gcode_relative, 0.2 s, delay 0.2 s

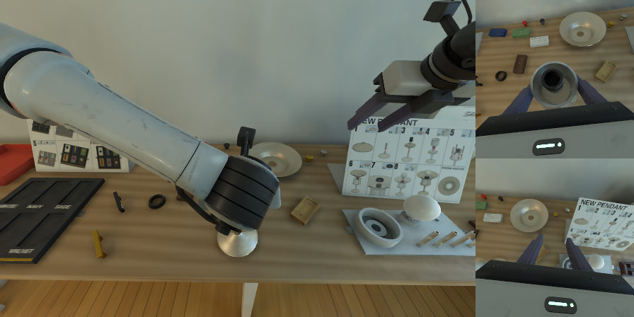R 530 -314 340, 57 -6 -82, -11 -99 0, 60. L 431 1 196, 62 2 -79, 3 -100 0, 95. Base. Head 0 39. Camera 156 0 537, 78 0 -63, 0 -100 0

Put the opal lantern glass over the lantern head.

T1 G91 G1 X-14.9 Y-42.8 Z-21.5 A2.8 B3.8 C-4.5 S34.7
T2 G91 G1 X-12.0 Y-0.8 Z42.4 A0.0 B0.0 C0.0 S120.4
